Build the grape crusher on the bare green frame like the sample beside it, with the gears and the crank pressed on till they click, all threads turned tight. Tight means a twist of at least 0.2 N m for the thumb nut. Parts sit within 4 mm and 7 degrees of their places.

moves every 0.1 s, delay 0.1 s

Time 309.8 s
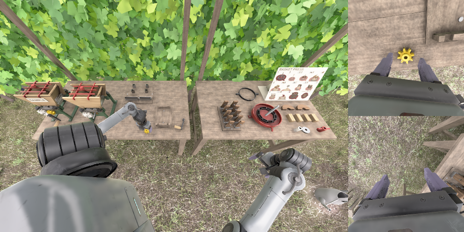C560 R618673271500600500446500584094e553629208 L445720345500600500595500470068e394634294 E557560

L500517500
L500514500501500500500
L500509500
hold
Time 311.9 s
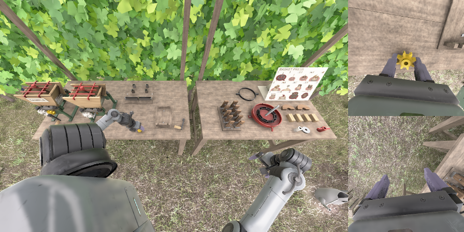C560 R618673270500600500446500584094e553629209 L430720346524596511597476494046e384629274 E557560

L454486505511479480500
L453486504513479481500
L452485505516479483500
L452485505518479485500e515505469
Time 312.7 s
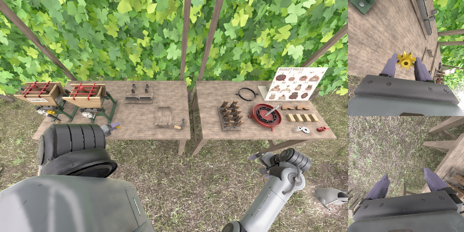C560 R618673271500600500446500584094e553629209 L388707350543556570561424523046e388628245 E557560

L448484504522479493500
L447483504523478494500
L448483503522479495500
L454485502519481495500
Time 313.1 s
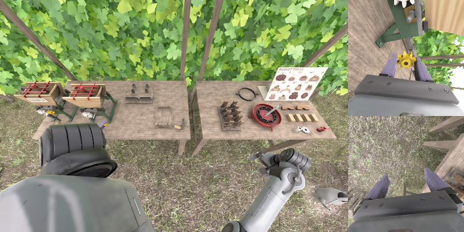C560 R618673270500600500446500584094e553629208 L365700352522524594545411512046e395633245 E557560

L462488503516484496500
L477493508510490498500
L491497512504496499500
L497498508
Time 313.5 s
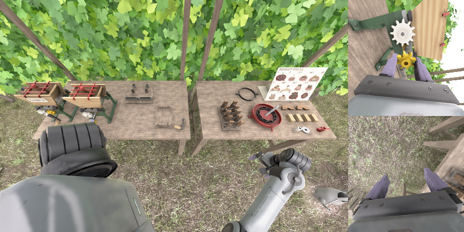C560 R618673270500600500446500584094e553629208 L349695353501501600538408501046e398638252 E557560

L500499503500500500500
hold
hold
hold
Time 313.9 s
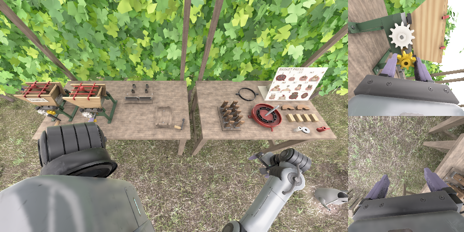C560 R618673270500600500446500584094e553629208 L348694355499500600538407500046e398638253 E557560

hold
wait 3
L499500501
L499500503
L499500505
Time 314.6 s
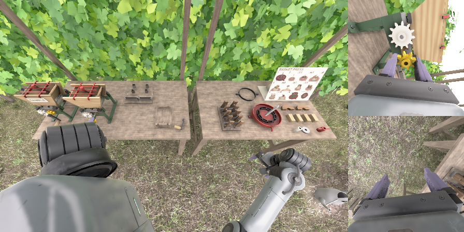C560 R618673270500600500446500584094e553629208 L348695355500500600538407500046e398638253 E557560

L500501506
L500501505
L500500505
L500499505
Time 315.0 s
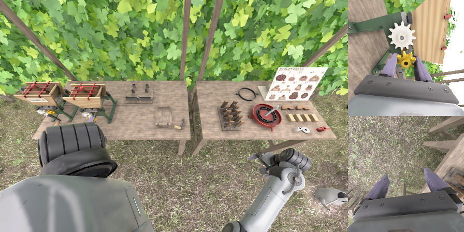C560 R618673271500600500446500584094e553629208 L348695357500500600538407500046e397638255 E557560

L500500506
L500500506
L500500505
L500500505
